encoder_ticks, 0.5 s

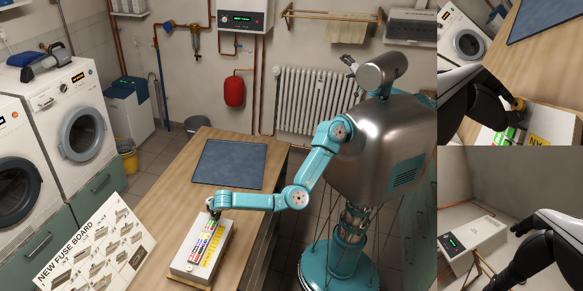R joints 38 61 -35 135 -29 -50 63, 529 -256 1295, 97 -11 -22, 25 32 91, 96, tips 15 -12 123, 21 106 124, 4 106 125. L joints -27 42 75 68 73 -80 -61, 137 731 935, 0 1 -100, -99 -13 0, 6, tips 16 -32 124, 15 -61 125, 7 -45 62. Torso joints 387. Base. Camera -770 1082 2014, 75 -32 -58, -41 -91 -3
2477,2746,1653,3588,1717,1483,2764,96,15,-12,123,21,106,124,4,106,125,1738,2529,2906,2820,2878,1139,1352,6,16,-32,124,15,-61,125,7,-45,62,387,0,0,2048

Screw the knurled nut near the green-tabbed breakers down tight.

2476,2747,1654,3588,1716,1484,2766,96,15,-12,123,21,106,124,4,106,125,1738,2529,2908,2819,2877,1140,1351,0,17,-32,124,15,-60,125,7,-45,62,387,0,0,2048
